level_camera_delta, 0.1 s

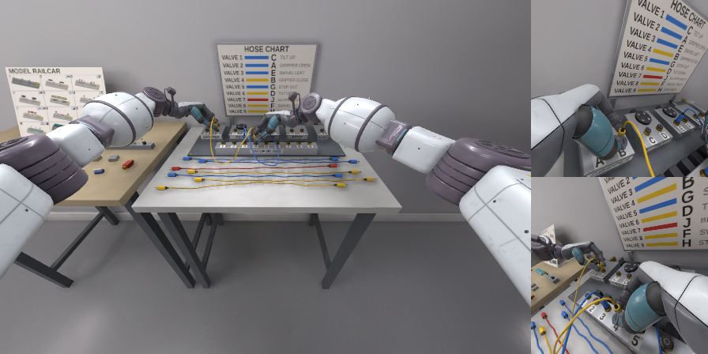R -37 350 677, -70 64 -32, -38 4 92, 0, tips 20 45 153, 24 71 155, 9 56 79. L -238 347 794, 72 69 -9, -17 5 -98, 0, tips 22 -44 152, 24 -71 154, 9 -56 78. Base. Head 0 40. Camera 1271, 0 64 77, 100 0 0

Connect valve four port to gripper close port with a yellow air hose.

R500504502500500500500t501494500i499507500m500499512 L499505502500500500500t501499500i501499500m500500500 B500500500
